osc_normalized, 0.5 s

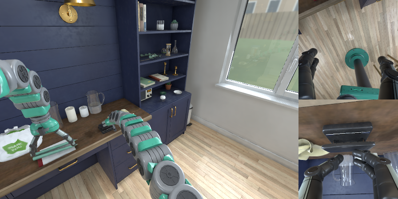R 998 82 78, 71 34 -62, -43 90 1, 19, tips 0 -19 145, 12 17 146, -12 18 146. L 568 273 295, 0 0 -100, 8 -100 0, 126, tips 0 75 145, 12 -74 147, -12 -74 147. Camera 38 -22 760, 86 -21 -46, -24 -97 0

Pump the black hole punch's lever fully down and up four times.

[-0.034, -0.026, 0.416, 0.000, 0.000, 0.001, 0.20, 0.000, -0.109, 0.000, 0.000, 0.111, -0.008, 0.000, 0.109, 0.000, -0.001, 0.001, 0.000, 0.000, 0.000, 0.001, -1.00, 0.000, 0.000, 0.000, 0.000, 0.000, 0.000, 0.000, 0.000, 0.000]
